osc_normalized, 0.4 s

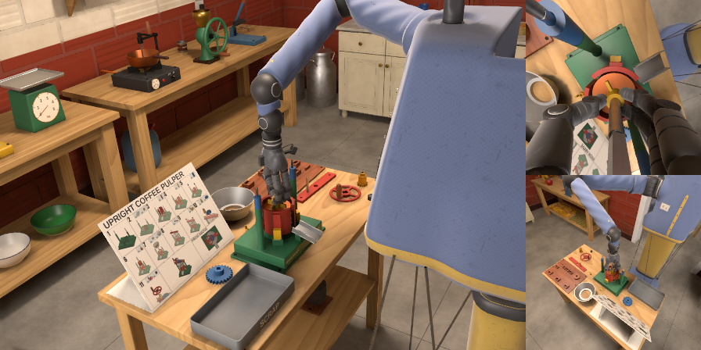R 594 -199 177, -1 0 -100, -83 55 1, 17, tips 0 -21 176, 15 19 178, -15 19 178. Base. Camera -177 1094 1057, 47 -75 -47, -86 -50 -6

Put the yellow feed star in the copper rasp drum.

[0.000, 0.000, 0.000, 0.000, 0.000, 0.000, 0.65, 0.000, -0.057, 0.008, 0.000, 0.046, 0.007, 0.000, 0.054, 0.008, 0.000, 0.000, 0.000]
